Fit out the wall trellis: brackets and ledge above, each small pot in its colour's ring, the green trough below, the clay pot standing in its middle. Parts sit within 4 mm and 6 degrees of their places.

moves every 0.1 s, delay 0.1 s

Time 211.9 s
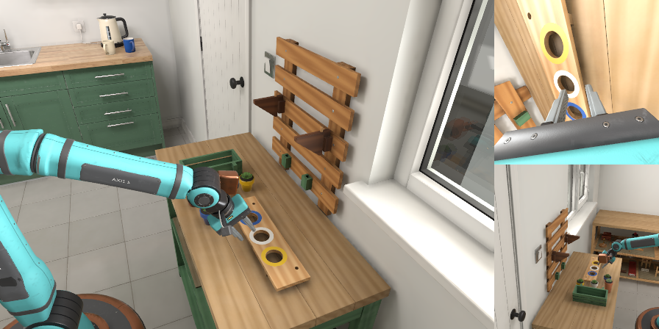C532 R500678438547586519420551468034

hold
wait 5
R499499501
hold
hold
hold
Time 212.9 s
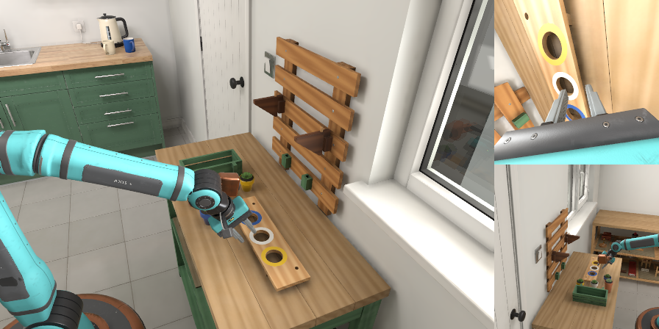C532 R500680437547586519420550468034

R501505502
R504511504500499500500
R507516505
R508518505
R507514503
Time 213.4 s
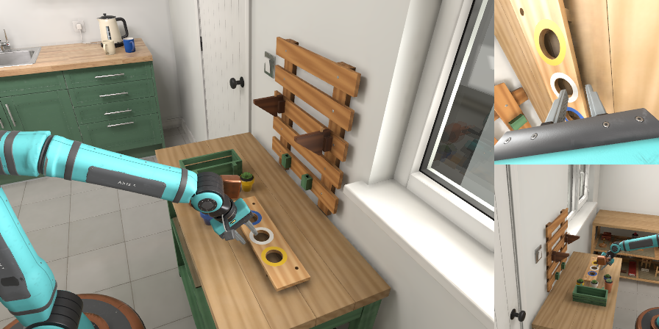C532 R502683439546587519420550467034

R504509502
R502504501
hold
hold
R499499500500500500466
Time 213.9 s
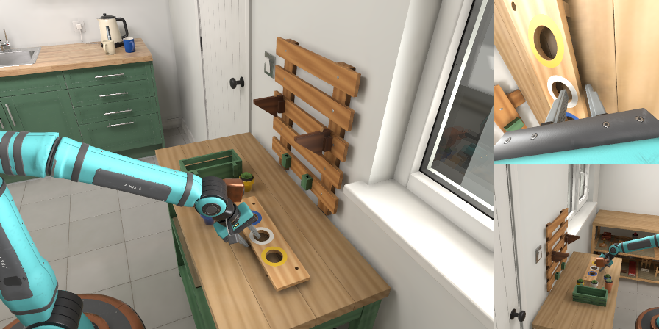C532 R504686439546587519420550467034

hold
hold
hold
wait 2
R499490500
R499479501
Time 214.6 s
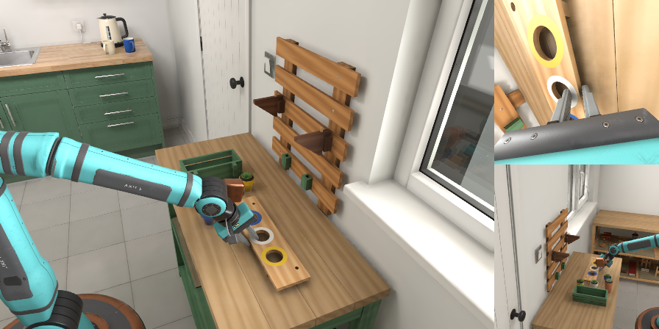C532 R504686439546587519420550467022

R497461504
R494447508
R492435512
R490427515
R490424518501500499500
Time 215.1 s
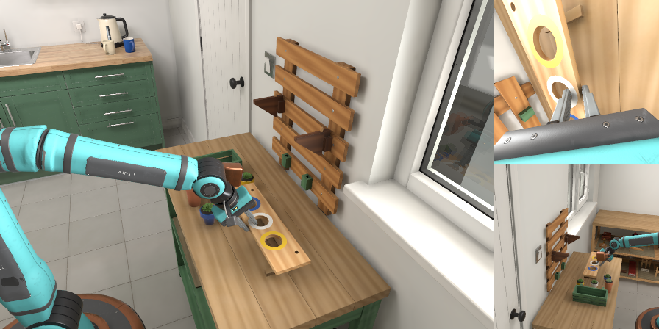C532 R502671442546587519420550467022

R489423520
R490423522
R491424524
R492425527
R493426529
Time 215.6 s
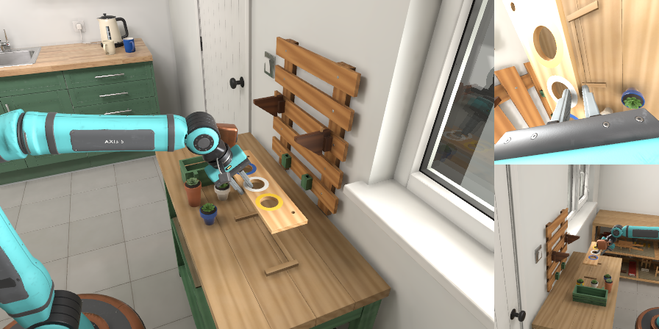C532 R499642450546587519420550467022

R496427533500500498500
R499429537
R505434542
R510439547501500499500
R517447553
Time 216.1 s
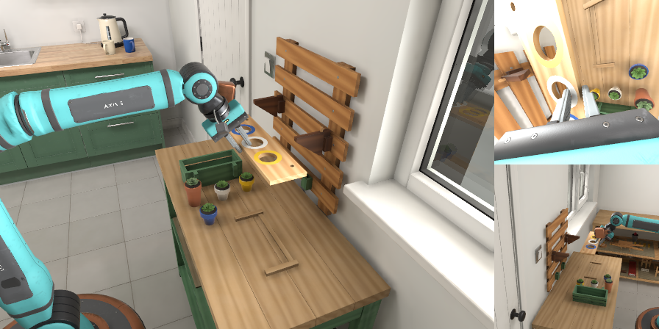C532 R498616463547586519420551467022

R524455557
R532467561501500498500
R538479562
R542491561
R544500557
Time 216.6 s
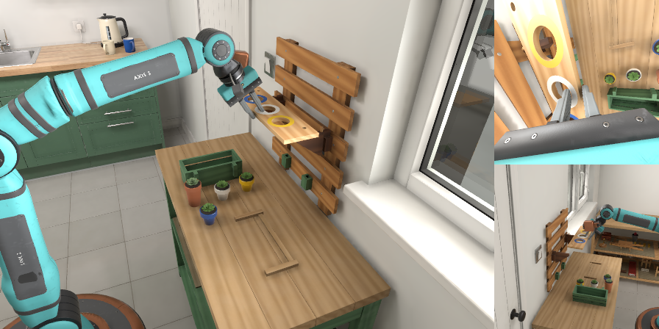C532 R509602485548586519421552468022

R540508548
R533511537
R522511524
R513507513
R506504506
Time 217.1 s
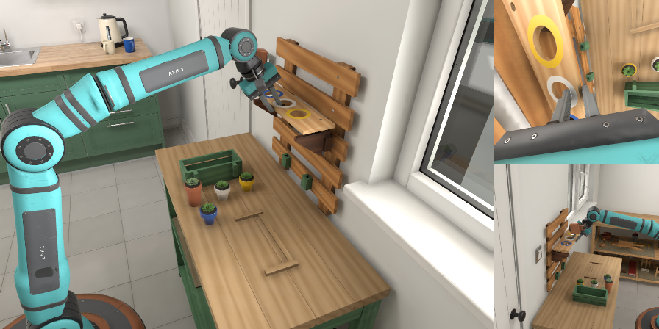C532 R522605501548585519421552468022

hold
hold
hold
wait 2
R498500499
R498501499501500499500
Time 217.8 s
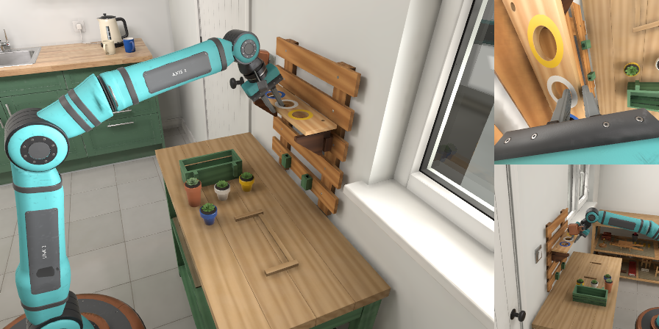C532 R524606502548585520421552468022

R498503499
R499504499
R499505500
R499506500500500499500
R499506500
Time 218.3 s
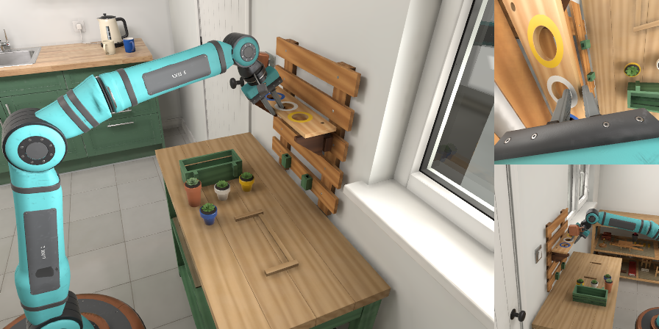C532 R524608502549585520421553468022

R499506499
R499505499
R499505499
hold
R499502500
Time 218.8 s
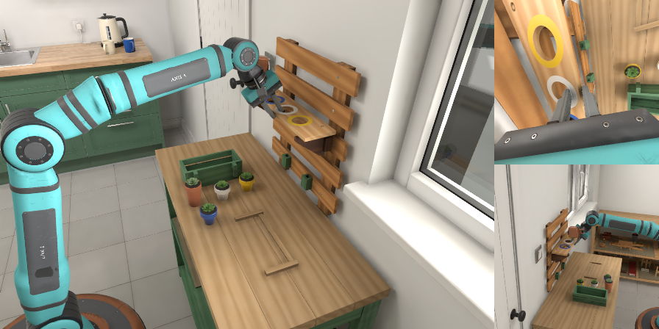C532 R524611502549585520421553468022

hold
hold
hold
R499499500500500500510
hold
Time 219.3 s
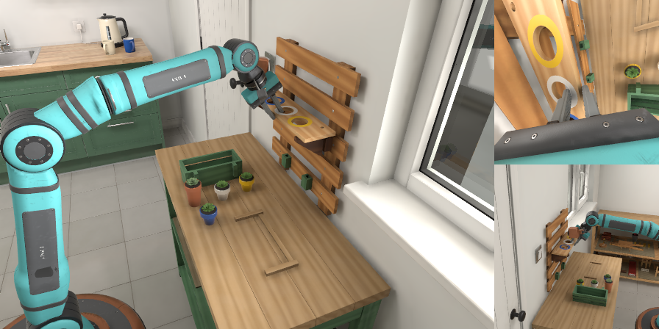C532 R524612502549585520421553468022

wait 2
R498498499
R494492497
R490484495
R483474492
R476469489502500501500
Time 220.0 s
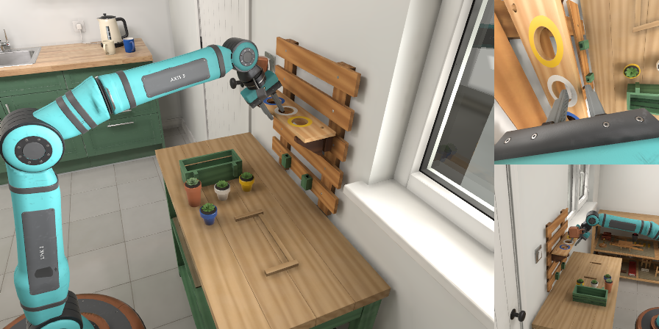C532 R523610502549585520421553468032

R468475485505501505500
R463487481510501508500
R460508480514501511500
R461529481518502512515
R463546485520502512500
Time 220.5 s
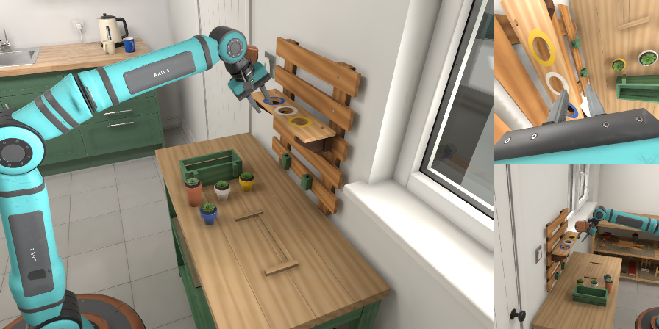C532 R512604496544586526418550473032

R465558488520502513527
R468565491519501513500
R470569493517500515513
R470570494515499517500
R470571495512499519512
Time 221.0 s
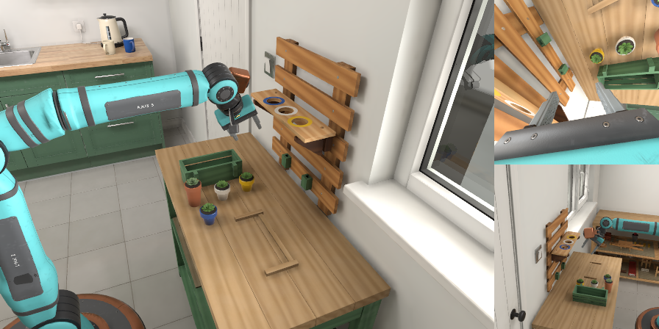C532 R500622492532583545411542485070

R468570494511499520500
R466569494510498522500
R465566493510499522500
R465562493509499522500
R469553496508499518500
